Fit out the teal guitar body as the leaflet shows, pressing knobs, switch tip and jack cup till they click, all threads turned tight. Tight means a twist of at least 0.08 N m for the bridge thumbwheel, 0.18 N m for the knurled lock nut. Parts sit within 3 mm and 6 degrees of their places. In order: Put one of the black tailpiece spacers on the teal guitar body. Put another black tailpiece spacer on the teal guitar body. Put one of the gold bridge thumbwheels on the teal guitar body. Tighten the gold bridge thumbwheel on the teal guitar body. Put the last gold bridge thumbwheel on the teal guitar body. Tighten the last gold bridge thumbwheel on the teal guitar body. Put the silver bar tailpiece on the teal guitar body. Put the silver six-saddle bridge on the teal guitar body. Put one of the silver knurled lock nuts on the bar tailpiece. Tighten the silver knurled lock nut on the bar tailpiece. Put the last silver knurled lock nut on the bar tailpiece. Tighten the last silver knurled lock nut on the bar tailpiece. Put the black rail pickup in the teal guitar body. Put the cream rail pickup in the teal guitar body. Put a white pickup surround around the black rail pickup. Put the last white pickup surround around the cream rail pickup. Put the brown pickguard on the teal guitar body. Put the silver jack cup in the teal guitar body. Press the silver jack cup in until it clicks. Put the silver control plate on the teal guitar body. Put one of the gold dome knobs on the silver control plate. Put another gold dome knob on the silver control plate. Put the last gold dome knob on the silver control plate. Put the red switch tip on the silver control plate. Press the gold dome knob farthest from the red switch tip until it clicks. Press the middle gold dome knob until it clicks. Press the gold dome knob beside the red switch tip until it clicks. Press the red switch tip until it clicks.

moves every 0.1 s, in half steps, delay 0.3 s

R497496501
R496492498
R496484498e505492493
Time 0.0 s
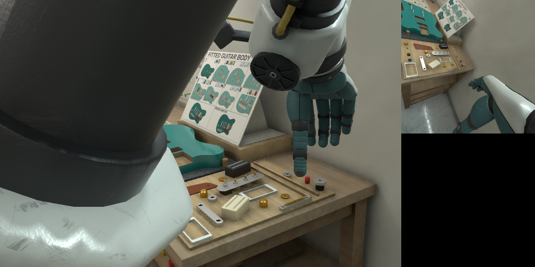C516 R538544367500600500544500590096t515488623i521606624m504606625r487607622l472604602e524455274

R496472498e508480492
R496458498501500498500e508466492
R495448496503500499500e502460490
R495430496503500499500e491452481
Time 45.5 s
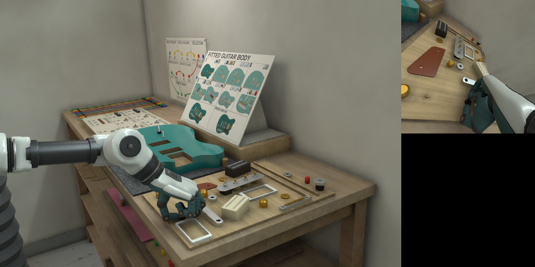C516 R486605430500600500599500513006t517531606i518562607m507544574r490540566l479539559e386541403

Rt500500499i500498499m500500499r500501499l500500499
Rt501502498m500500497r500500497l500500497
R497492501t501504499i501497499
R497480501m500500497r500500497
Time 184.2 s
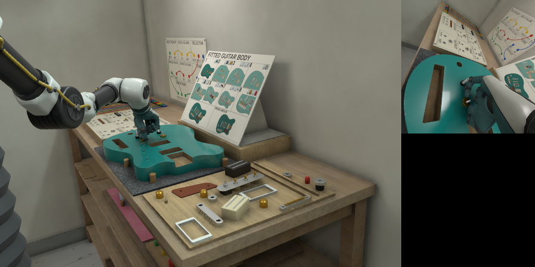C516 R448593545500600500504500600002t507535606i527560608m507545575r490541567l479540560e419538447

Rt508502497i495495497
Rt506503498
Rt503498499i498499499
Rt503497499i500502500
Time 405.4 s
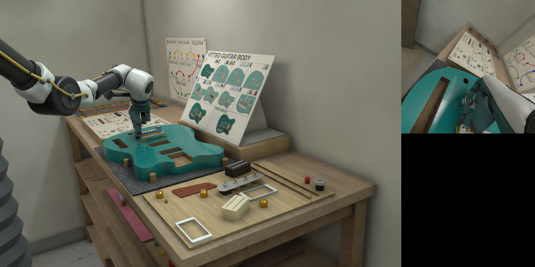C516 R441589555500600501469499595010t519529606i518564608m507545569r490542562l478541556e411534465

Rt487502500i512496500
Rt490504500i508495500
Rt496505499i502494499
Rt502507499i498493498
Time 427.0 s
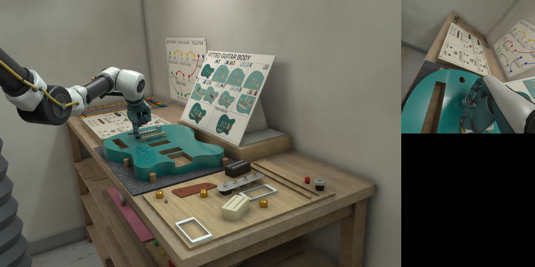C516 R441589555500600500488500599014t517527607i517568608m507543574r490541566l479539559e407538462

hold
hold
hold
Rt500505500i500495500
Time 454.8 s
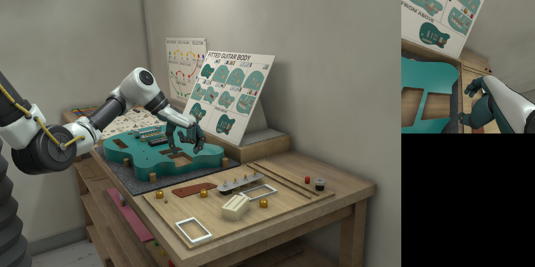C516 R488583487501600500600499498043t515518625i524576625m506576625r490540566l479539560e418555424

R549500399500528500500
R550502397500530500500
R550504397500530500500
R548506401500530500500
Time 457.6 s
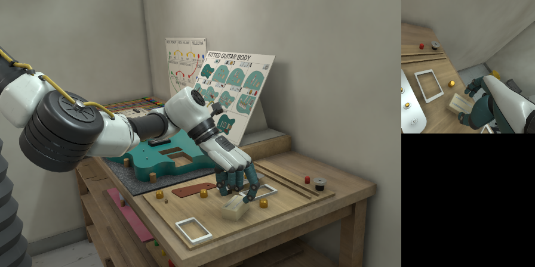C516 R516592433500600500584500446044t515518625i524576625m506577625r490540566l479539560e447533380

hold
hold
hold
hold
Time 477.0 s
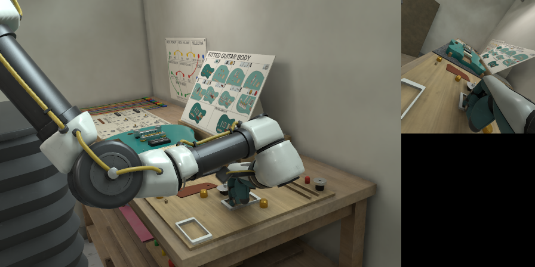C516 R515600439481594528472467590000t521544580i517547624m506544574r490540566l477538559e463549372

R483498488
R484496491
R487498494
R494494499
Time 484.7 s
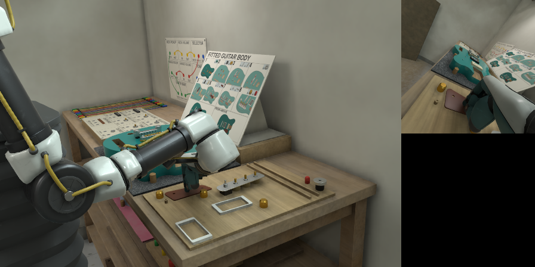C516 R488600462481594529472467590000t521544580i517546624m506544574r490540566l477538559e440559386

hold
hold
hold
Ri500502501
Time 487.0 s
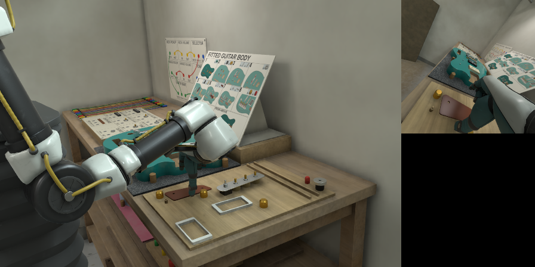C516 R488594462481594529472467590065t515493624i515602625m506544574r490540566l478539559e440559385

hold
hold
R500496500t500502501i500499500
R508484492496500498500t500516501i500488501
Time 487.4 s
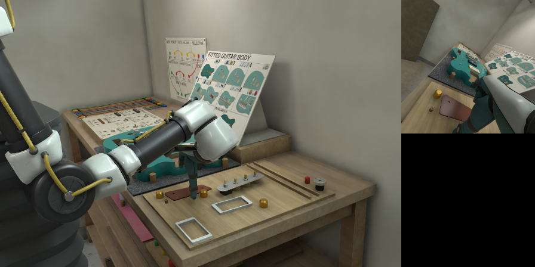C516 R488594462481594529472467590072t515488623i515605624m506544574r490540566l478539559e440559385

R519474482493498497500t500518498i500488501
R538472464486494492500i500489499
R553480449480492487500t500509492i500489489
R563492440477490483500t500511485i501487482
R567504438477490483500t501509492i501493494
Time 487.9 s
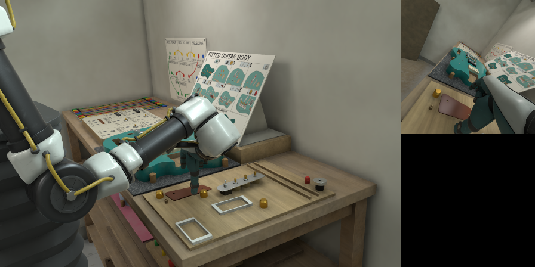C516 R491591460483595525471471591050t515503623i515593625m506544574r490540566l478539559e444558384

R563520440477492483500t499506498i500496499m500500498r500500498l501500499
R554536447480492485500t500501497i500499497m501500500r500500499l501500500
R536546463485494489500t499502498i500496496m500500499r500500499
R517542481492498492500t500506497i501494496m500500497r500500497l500500498
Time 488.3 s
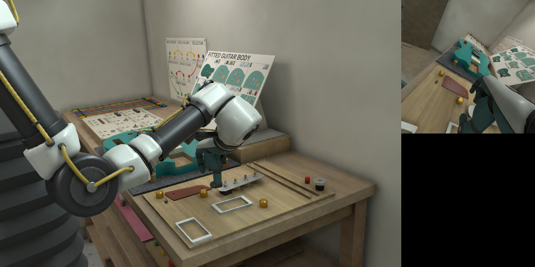C516 R503590448492599511463487592032t516514611i516580612m506544574r490540566l478539559e452555381

R502526495t500500497i500500497m500500501r500500501l500500501
Rt500499501i500501500m500500501r500500501l500500501
Rt501497498i500504498m500500502
Rm500500501
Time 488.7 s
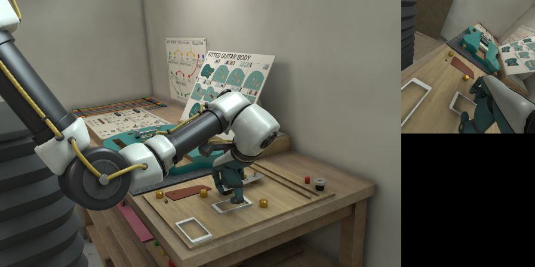C516 R512599440499600500459500591027t515518610i516576610m506544573r490540565l479539559e456553382

Rt500499498
hold
hold
hold
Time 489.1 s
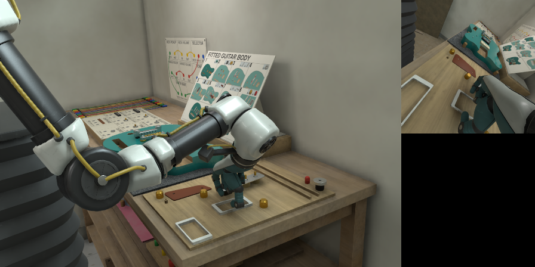C516 R512600439500600500459500591029t516516607i516578607m506543574r490540566l479539559e456553382

hold
R497508501
R497518501
R497520501
R497514501
R497508501
hold
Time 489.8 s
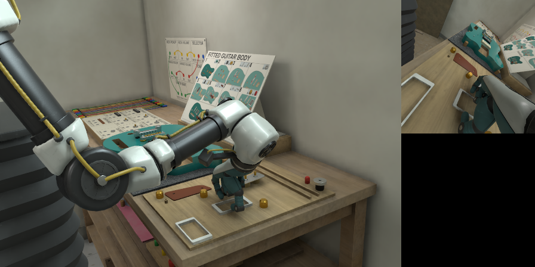C516 R512603439500600500459500591029t516516607i516578607m506543574r490540566l479539559e455554382

hold
R497498501500498500500
hold
hold
hold
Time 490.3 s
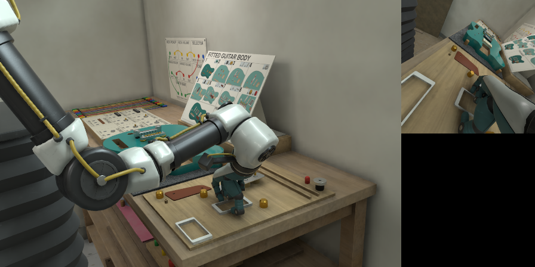C516 R512605440500600500459500591029t516516607i516578607m506543574r490540566l479539559e455554383

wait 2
Rt501505499i500495500
hold
Rt501506499
R500498500t500502500i500499500m500500499
Rt500504499i501496499m500500497r500500497l500500498
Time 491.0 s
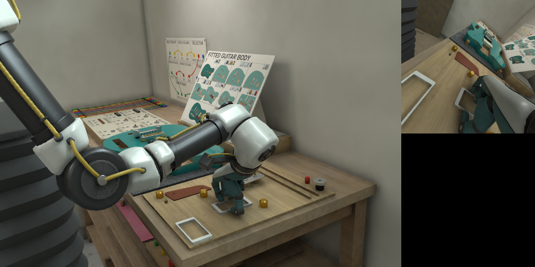C516 R512605440500600500458500591026t516518606i516576607m506543574r490540566l479539559e455554383

Rl501500497
R497492501t500505499i501495499m500500497r500500497
R497480501m500500497r500500497l501501497
R497464501m500500497r500500497
R498446499m500500497r500500497l500500498
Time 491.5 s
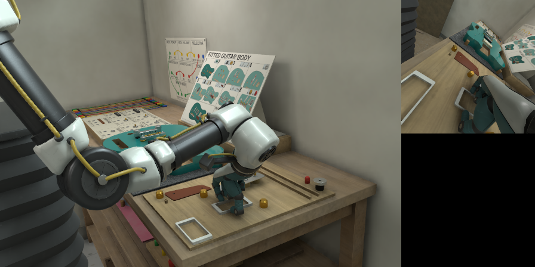C516 R512605440500600500458500591026t516519606i516576607m506544572r490540564l479539558e455554383

R497440501m500500497r500500497l500500498
R497442501
R497458501m500500497r500501497l500501498
hold
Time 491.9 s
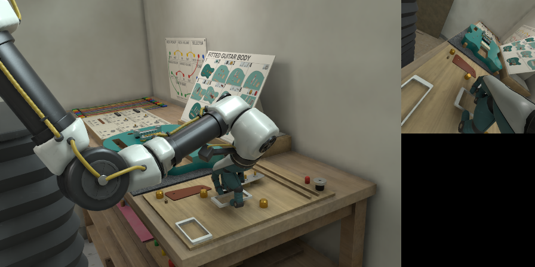C516 R512599439500600500458500591026t516519606i517576607m506544568r490540560l479540555e456553382

R499494502
Rm500501498r500501499l500501499
hold
hold
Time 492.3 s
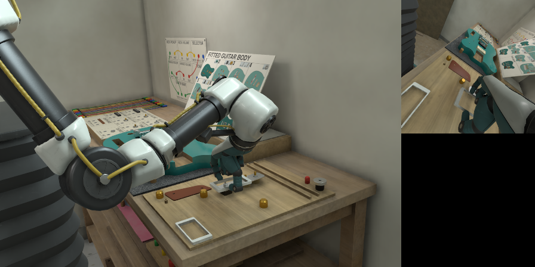C516 R512590439500600500458500591026t516519606i517576607m506544565r490541557l478541552e457553380

Rr499502499 B499504500
B498512500
B496520500
B495528500
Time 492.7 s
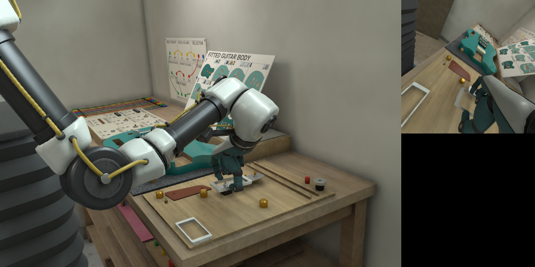C516 R512591440500600500458500591026t516519606i517576607m506545563r490542556l478542551e457553381

B493536500
B492543500
B491548500
B490553500
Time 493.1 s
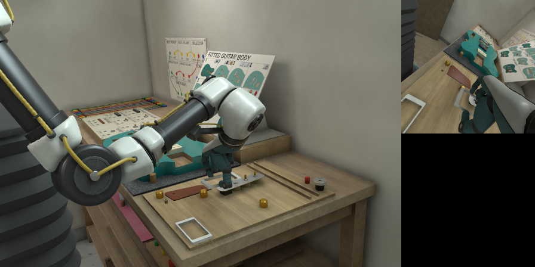C516 R503590448500600500458500591026t516519606i517576607m506545563r490543556l478542551e448553389

B489556500
B489558500
B488560500
B488559500
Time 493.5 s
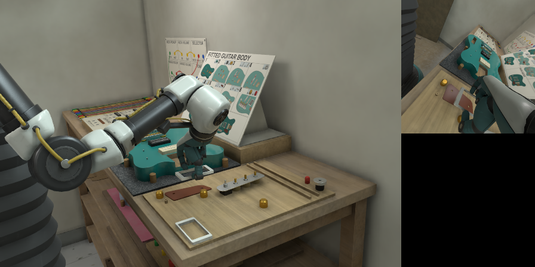C516 R486590463500600500458500591026t516519606i517576607m506545563r490543556l478542551e431553404

B489558500
B490556500
B490551500
B491548500
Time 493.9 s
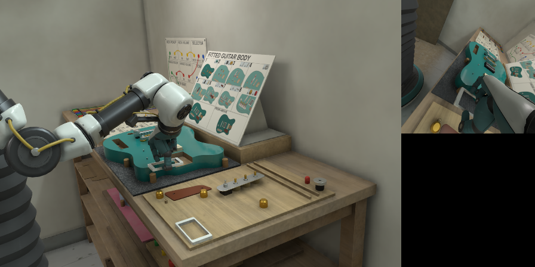C516 R466590480500600500458500591026t516519606i517576607m506545563r490543556l478542551e411553421

B492542500
B493535500
B495527500
B496521500
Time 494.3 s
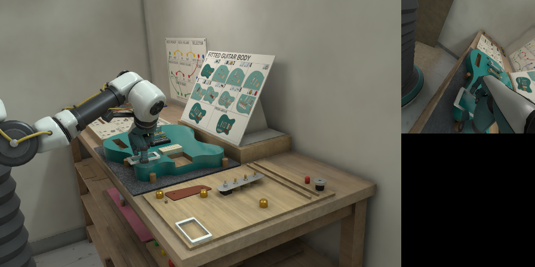C516 R450590494500600500458500591026t516519606i517576607m506545563r490543556l478542551e395553434

B498512500
hold
hold
R508490512502500501500 B500500500
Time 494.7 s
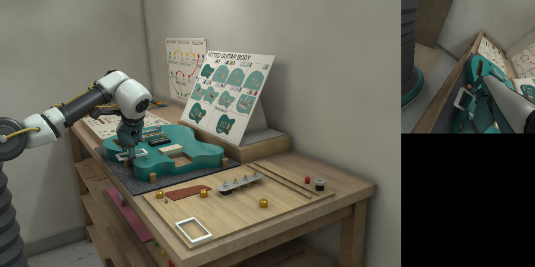C516 R443590500500600500458500591026t516519606i517576607m506545563r490543556l478542551e389553440

R513482530503498499500
R521478557505498498500
R530484576508496497500
R539490585508496497500
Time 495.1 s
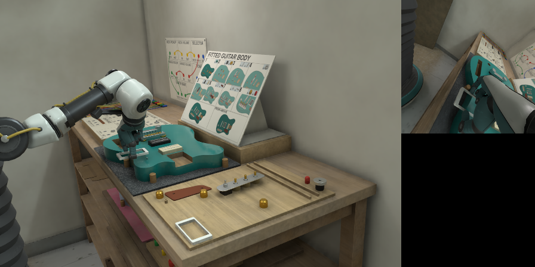C516 R444590501500600501458499591026t516519606i517576607m506545563r490543556l478542551e389552442

R543494587510496498500
R543498587510496498500
R539500580511496496500
R529504568509498495500
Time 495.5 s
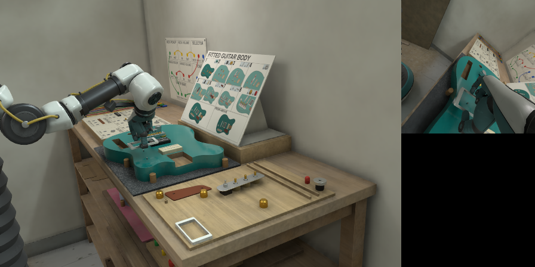C516 R452587520501600507455494589026t516519606i517576607m506545563r490543556l478542551e396545460

R520506548506498496500t501504500
R508504526
hold
R498498499
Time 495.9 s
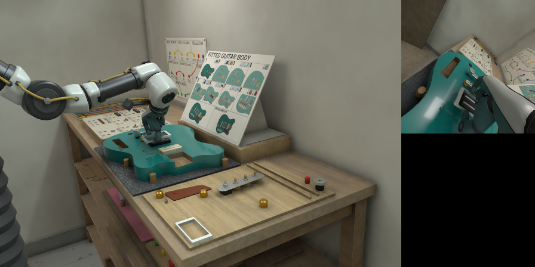C516 R459589533502599512453490588026t516519606i517576607m506545563r490543556l478542551e402537470

hold
hold
hold
hold
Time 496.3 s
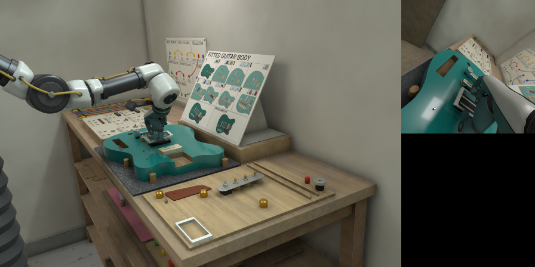C516 R460589535502599513453489587026t516519607i517576607m506545563r490543556l478542551e403533473

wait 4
R496496500
hold
R496496500
R496496498
hold
hold
R497496501501500498500
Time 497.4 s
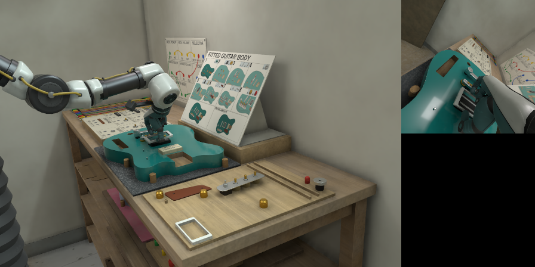C516 R460589535503599513453490587026t516519607i517576607m506545563r490543556l478542551e403534473

R496498505501500494500
R496502505501500494500
R495502502
R496504500
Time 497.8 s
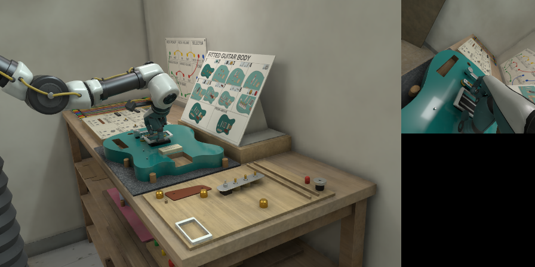C516 R460589535503599514453490587026t516519607i517576607m506545563r490543556l478542551e403534473

R497502501
R497500501
R497498501
R497500501
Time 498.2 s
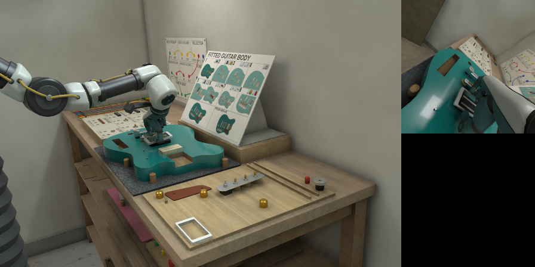C516 R459591536505599514452490587026t517519607i517576607m506545563r490543556l478542551e402535473

hold
R498498504
hold
R497498503499500502500
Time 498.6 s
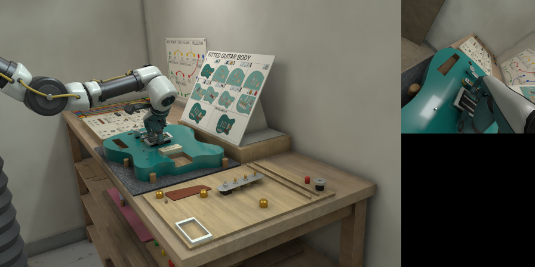C516 R459591536505599514452490587026t517519607i517576607m506545563r490543556l478542551e402535473

R497500501498498504500
R497500501496498505500
R498500499495500507500
R498502499497500507500
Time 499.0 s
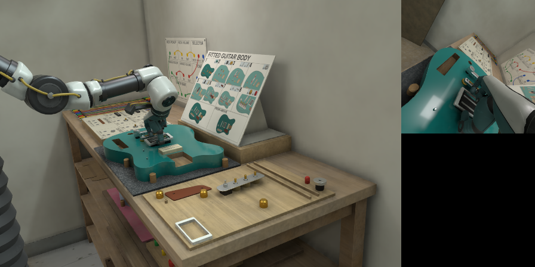C516 R459592536504599513452490587026t516519607i517575607m506545563r490543556l478542551e402534473

R497504497497500507500
R497502497
hold
hold
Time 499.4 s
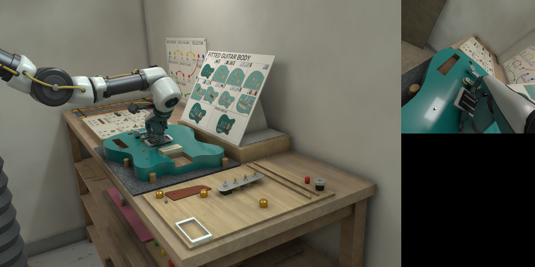C516 R459593536499599510452490587026t516519607i517575607m506545563r490543556l478542551e406529476

hold
Ri500496499
Rt500501500i500499500
Rt499499500i500501500
Rt500497501i500503501
Rt500497501
hold
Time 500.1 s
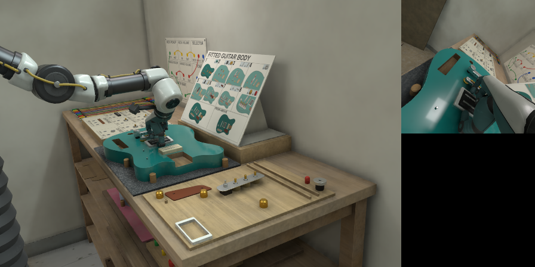C516 R459593536498599510452490587026t516519607i516576607m506545563r490543556l478542551e407528476

Ri500501501
Rt500499501i500501501
R496494498t500499501
R497480497i500501500
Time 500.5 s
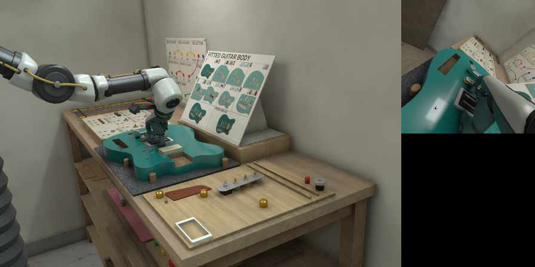C516 R459593536498599510452490587031t516516608i516578609m506545563r490543556l478542551e407528476

R500468489500504500500t500499501
R510468458498516499500t499500500m500499504r500498504l501498502
R515478421497528501500m500499507r500499503l500499503
R519486401497536501500t500500499m500498507r500498507l501498506
R522490400497538501500t500500499i499500500m500500506
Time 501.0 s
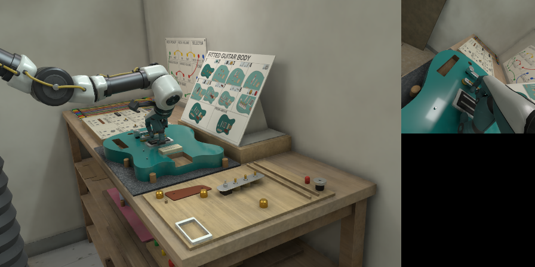C516 R460590535499599510453490588032t516515609i516579609m506545563r490543556l478542551e406530475

R525494399497540501500m500500504r500500504l500500503
R523494403498538499500m500501503r500500502l500500502
R521496402498538499500r500500502l500500502
R522496400497538501500
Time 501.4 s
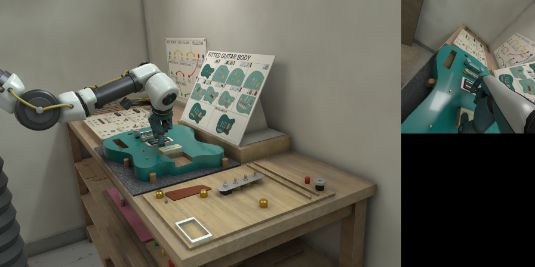C516 R465587516500600508475492597031t516515608i516579609m506543571r490541562l479539557e402542457

R524498401497538501500m500500501
R524498401497538501500r500499501
R525498399497540501500
R523498399499540502500r500500501
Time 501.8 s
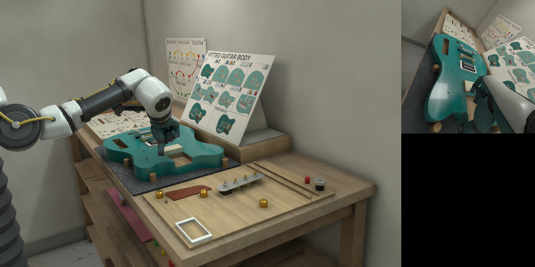C516 R470587495502600506503494600031t516515608i516579609m506544574r490541565l478539559e399546435

R523500403499538502500
R524502401497538501500
R524502401497538501500
R524504401497538501500
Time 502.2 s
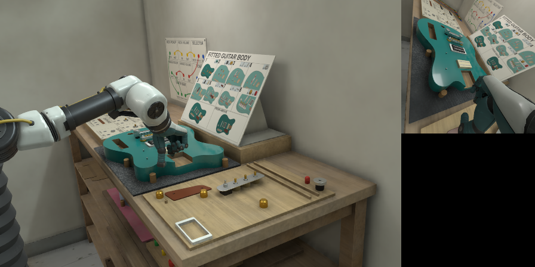C516 R477587472502600504535495594031t516515608i516579609m506544574r490540566l478539559e397541410

R525506399497540501500
R525508399497540501500
R523510403499538502500
R526514402499538502500
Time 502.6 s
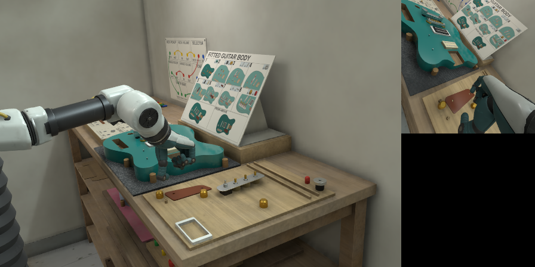C516 R481588453502600502556497583031t516515608i516579609m506544574r490540566l478539559e396534398

R525522404499538502500
R524528406497536501500
R515536430497528501500
R510538457498518499500
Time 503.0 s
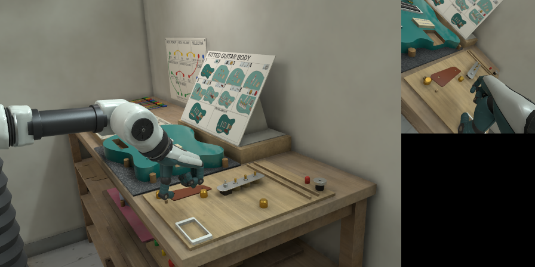C516 R488592430501600501580499561031t516515608i516579609m506544574r490540566l478539559e395526388

R504526482
R500508496498502499500
hold
hold
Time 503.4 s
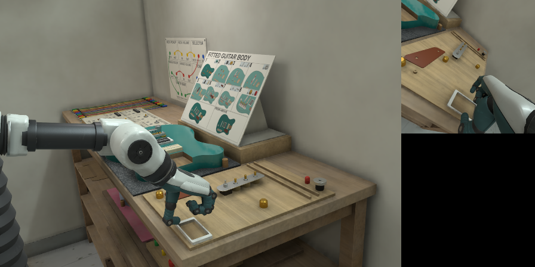C516 R491599417500600501589500546031t516515608i516579609m506544574r490540566l478539559e394527389

R498494504500500500500
hold
hold
R497496501
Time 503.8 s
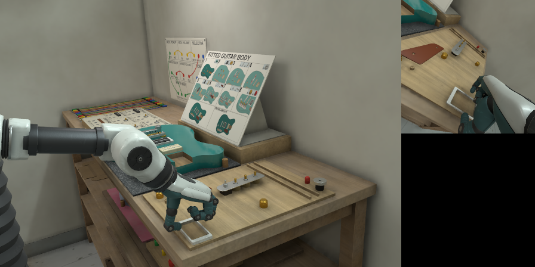C516 R492600416500600500589500545031t516515608i516579609m506544574r490540566l478539559e394528390

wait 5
R498496504
hold
hold
hold
R499508502t500502500i500498500r500500499
R501518503t500504499i500495499m500500497r500500497l501500498
R498522504t500501500i500499500m500500499r500500499l501500500
R498518504t500503499i500498499m500500498r500500499l501500499
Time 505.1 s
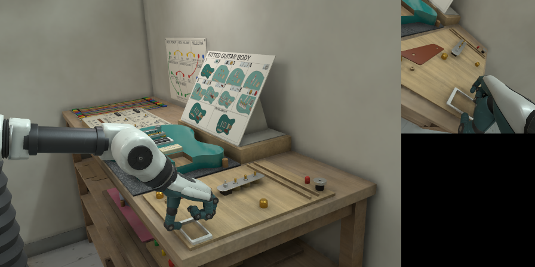C516 R492600416500600500589500545031t516515608i516579609m506544574r490540566l478539559e394528390

R497508501t500499499i500502499m500500502r500500502l500500501
Rt500498500i500502500
Rt500501500i500499500m500499500r500500499
Ri500497499m500500497r500500497l500500497
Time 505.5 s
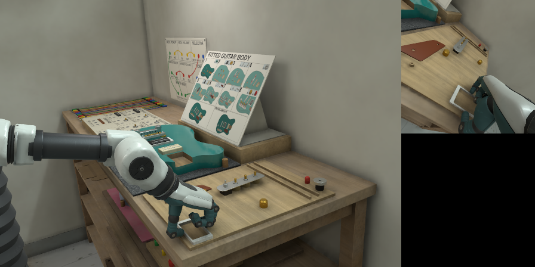C516 R492605416500600500589500545027t516518607i516577608m506544573r490540565l479539559e395531394

Rt501503499
Rt501501499i500499499m500500497r500500497
Rm500500499r500501499
Rr500501501l501500501
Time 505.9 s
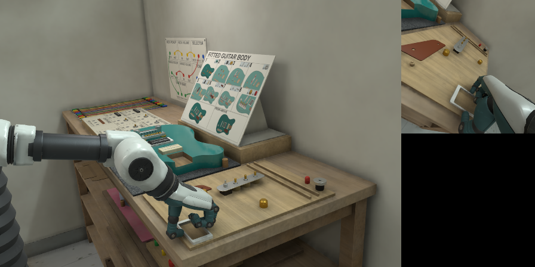C516 R492605416500600500589500545027t516518607i516576607m506543572r490540563l478540557e395532394

Ri500499500m500500501
Rt499500500
hold
hold
Rt500503500i501497500
